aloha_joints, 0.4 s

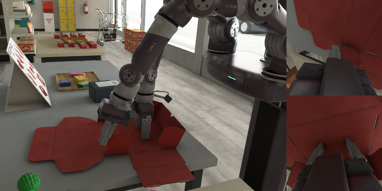R joints -26 51 28 78 -1 22 26, 444 -5 15, 1 0 -100, 1 -100 0, 76. L joints -8 52 23 73 -20 10 -61, 602 129 66, 38 1 -92, -92 -3 -38, 0. Torso joints 756. Base. Camera 658 834 472, -23 -91 -34, -97 23 4
[-0.135, 0.913, 0.399, 1.270, -0.351, 0.182, -1.073, 0.00, -0.449, 0.895, 0.486, 1.359, -0.012, 0.392, 0.448, 0.81, 0.756, 0.000, 0.000, 0.000]

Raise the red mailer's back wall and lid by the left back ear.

[-0.151, 0.753, 0.496, 1.379, -0.453, 0.160, -0.953, 0.00, -0.448, 0.920, 0.490, 1.344, -0.014, 0.377, 0.432, 0.81, 0.754, 0.000, 0.000, 0.000]
